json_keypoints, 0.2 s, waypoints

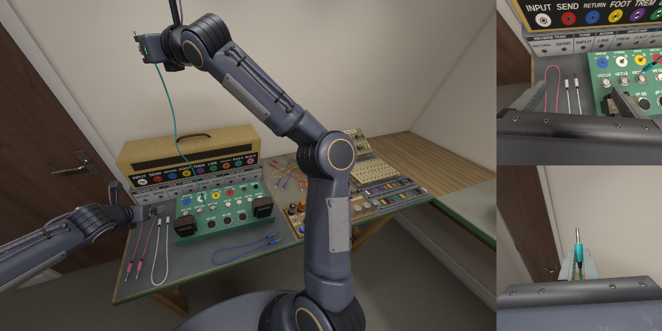R 605 77 672, 80 59 -10, 59 -81 0, 12. L 491 238 209, 66 -13 -74, -20 -98 0, 110. Base. Head -16 41. Camera 54 -22 726, 72 -21 -66, -28 -96 0
{"right": {"points": [508.0, 6.9, 684.4, 595.1, 90.1, 672.4, 614.0, 64.2, 672.3]}, "left": {"points": [412.3, 253.2, 298.7, 478.3, 174.2, 209.1, 503.7, 301.7, 209.7]}, "base": [0.0, 0.0, 0.000], "head": [-0.283, 0.715]}

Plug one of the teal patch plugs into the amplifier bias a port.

{"right": {"points": [508.0, 7.0, 684.5, 598.6, 85.4, 672.5, 610.3, 69.2, 672.4]}, "base": [0.0, -0.1, 0.000], "head": [-0.280, 0.715]}
